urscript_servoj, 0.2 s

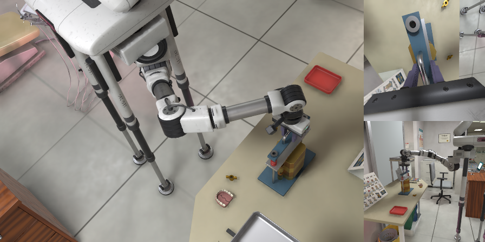R joints 30 109 -88 86 -71 93 -40, 775 140 1051, 0 0 -100, -99 -12 0, 30. Torso joints 643. Base. Camera 1197 -423 2298, -50 23 -84, 65 74 -18
servoj([0.5307, 1.9099, -1.5371, 1.5055, -1.2328, 1.6262, -0.7035])
rq_move(186)
set_torso([0.643])
set_base([0.000, 0.000, 0.0000])

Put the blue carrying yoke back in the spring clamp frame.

servoj([0.5343, 1.8925, -1.5516, 1.5218, -1.2491, 1.6066, -0.6971])
rq_move(214)
